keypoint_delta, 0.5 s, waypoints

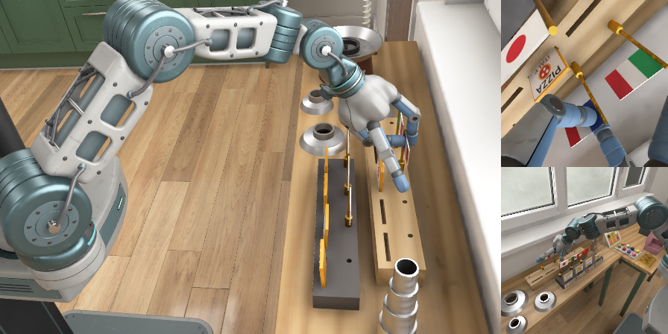R 217 590 729, 57 82 -2, 82 -57 -10, 0, tips 0 6 147, 124 0 137, 0 20 158, -126 0 136. Camera 729, -7 65 76, 99 10 0

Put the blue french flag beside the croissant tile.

R485428446492505496493506495t500503498i502500498m500493497r500500500
